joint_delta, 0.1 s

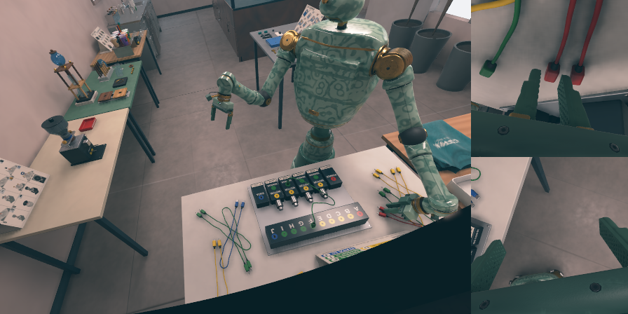R joints 38 4 8 101 123 148 112, 541 -309 309, 42 0 -91, 0 -100 0, 110. L joints 8 34 30 50 96 -124 -88, 275 508 25, 4 -58 -81, 100 8 -1, 22. Torso joints 484. Base. Camera 1033 443 985, -40 -55 -73, -71 69 -13

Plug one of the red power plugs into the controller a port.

L502498498495493508493500 B500500500
